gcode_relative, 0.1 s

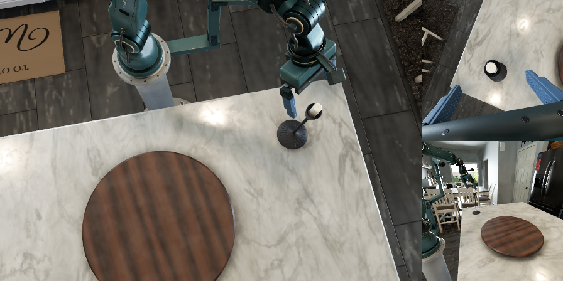R 297 381 1184, 35 23 -91, 55 -84 0, 110. Camera 526 111 1906, -22 5 -97, 19 98 1

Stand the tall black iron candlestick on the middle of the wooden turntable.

G91 G1 X1.0 Y1.2 Z-3.0
